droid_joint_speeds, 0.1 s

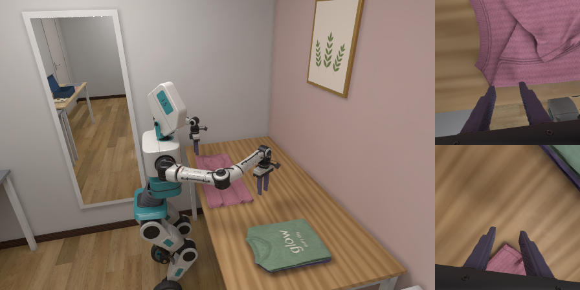R joints 90 36 -77 63 84 -102 86, 586 -291 108, 0 0 -100, -86 -51 0, 46. L joints 53 94 -48 130 95 -92 37, 305 387 72, 0 0 -100, 1 -100 0, 47. Torso joints 279. Base. Camera 39 -1546 1050, 20 88 -43, 97 -23 -3

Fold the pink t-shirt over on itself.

[0.00, -0.05, 0.00, -0.05, -0.01, 0.00, 0.00, 0.64, 0.00, -0.10, 0.02, -0.05, -0.04, -0.06, -0.01, 0.64, 0.000, 0.001, 0.000, 0.05]
